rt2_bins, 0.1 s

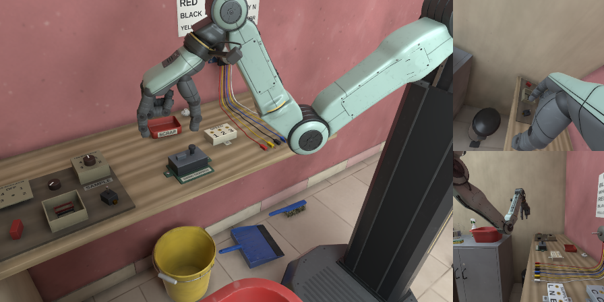R 652 -237 279, 0 0 -100, 95 -32 0, 57, tips 20 4 149, 20 107 150, 8 53 90, -13 48 80. Base. Camera 913 327 651, -48 -66 -57, -82 57 3

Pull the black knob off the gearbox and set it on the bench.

0 122 121 123 128 128 114 158 128 131 128 128 125 128 128 128 128 128 128 128 128 128 128
